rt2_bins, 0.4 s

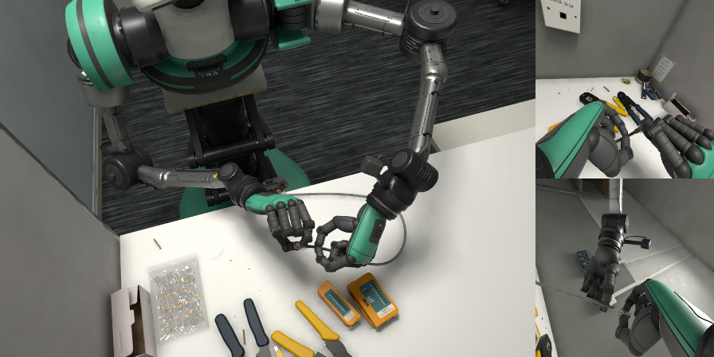R 602 82 168, 97 8 -23, 15 55 82, 0, tips 19 36 106, 19 54 107, 6 45 62, -10 43 56, -22 42 51. L 595 110 138, -29 -76 -59, -96 24 16, 0, tips 18 -37 107, 19 -51 108, 7 -45 62, -10 -43 55, -22 -42 51. Camera 842 19 791, -54 6 -84, 24 97 -9

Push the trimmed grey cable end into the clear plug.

0 128 128 128 128 128 128 255 128 128 128 128 128 128 128 128 128 128 128 128 128 128 128 131 126 129 128 128 128 255 128 128 128 128 128 128 128 128 128 128 128 128 128 128 128
